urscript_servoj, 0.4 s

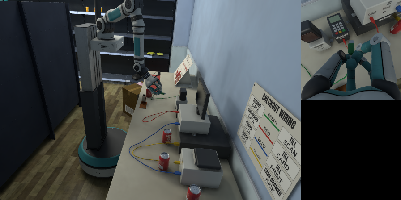R joints 37 58 119 -17 -44 150, 539 -297 183, 69 -26 -67, -72 -29 -63, 16, tips 0 16 121, 19 -10 106, 7 7 134, 13 -18 89, -7 -2 133. Torso joints 981. Base. Camera 533 -1520 760, -5 88 -46, 100 8 5
servoj([0.6497, 1.0055, 2.0758, -0.3048, -0.7746, 2.6132])
rq_move(229)
set_thumb([0.000, 0.016, 0.121])
set_index([0.019, -0.010, 0.106])
set_middle([0.007, 0.007, 0.134])
set_ring([0.013, -0.018, 0.089])
set_little([-0.007, -0.002, 0.133])
set_torso([0.981])
set_base([0.000, 0.000, 0.0000])

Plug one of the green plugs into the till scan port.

servoj([0.7873, 0.9916, 1.9634, -0.4561, -0.6256, 2.4544])
rq_move(235)
set_thumb([0.000, 0.018, 0.119])
set_index([0.019, -0.010, 0.105])
set_middle([-0.004, 0.000, 0.125])
set_ring([0.012, -0.016, 0.093])
set_little([0.004, 0.003, 0.124])
